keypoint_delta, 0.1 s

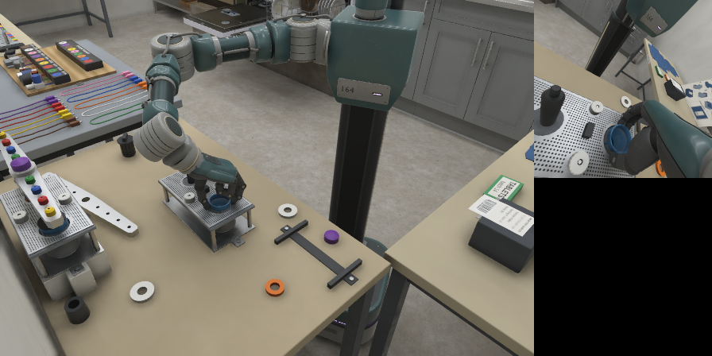R -109 570 674, 1 100 -3, 90 0 43, 43, tips 15 16 124, 24 74 125, 6 73 126, -10 43 56, -22 42 51. Base. Camera 1458, -1 60 80, 100 1 0

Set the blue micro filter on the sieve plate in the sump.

R500503500513500506486501493t500505499i500498500m500497500r500499500l500500500 B500500500
